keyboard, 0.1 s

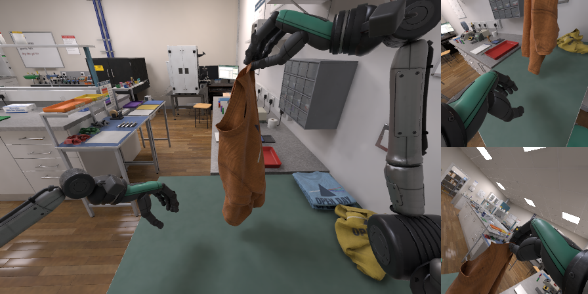R 68 19 398, -61 68 41, -56 -74 37, 0, tips 17 44 122, 20 59 126, 4 55 124, -12 51 122, -28 53 110. L -145 389 338, 41 90 -13, -48 9 -87, 40, tips 15 -19 125, 21 -74 126, 4 -75 125, -13 -74 122, -28 -77 110. Base. Head 0 26. Camera 1449, 0 47 88, 100 0 0

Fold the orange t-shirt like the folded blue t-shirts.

-
